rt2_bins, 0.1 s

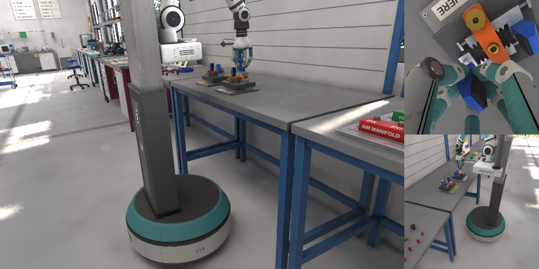R 425 -41 961, 0 0 -100, 100 8 0, 18, tips 0 -18 146, 15 -5 146, 10 13 146, -9 13 145, -15 -5 147. Base. Camera -394 -1323 1150, 37 86 -35, 91 -42 -6

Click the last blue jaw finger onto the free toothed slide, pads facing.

0 128 126 122 128 128 127 250 128 128 128 128 128 128 128 128 128 128 128 128 128 128 128 128 128 128
